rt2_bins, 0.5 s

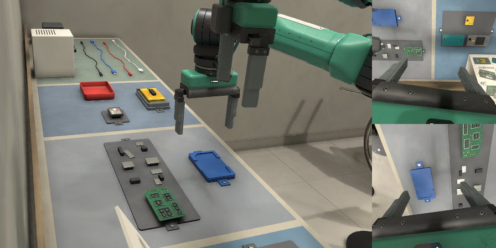R 473 -276 133, -1 1 -100, 98 19 -1, 110. L 498 -61 297, 0 0 -100, 0 100 0, 110. Camera 701 462 469, -22 -89 -40, -97 21 8

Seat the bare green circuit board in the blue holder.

0 142 143 122 128 128 128 68 128 128 128 128 128 128 0
